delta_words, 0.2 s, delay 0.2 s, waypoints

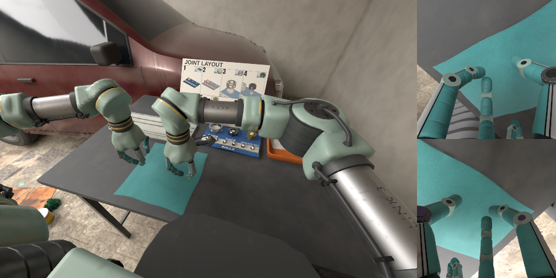R -77 420 304, 0 100 0, -26 0 -97, 33, tips 0 -49 146, 10 6 147, -10 6 147. L -244 421 353, 1 100 0, 26 0 97, 31, tips 0 49 147, 10 -5 147, -10 -6 147. Base. Head 18 42. Camera 484, 0 67 74, 100 0 0

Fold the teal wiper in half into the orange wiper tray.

R left 1 down 26 away 5 tipaway 1 open 1t500500500i500500500m500500500 L down 26 away 5 tipaway 1 open 1t500500501i500500500m500500500 B500500500 E499500
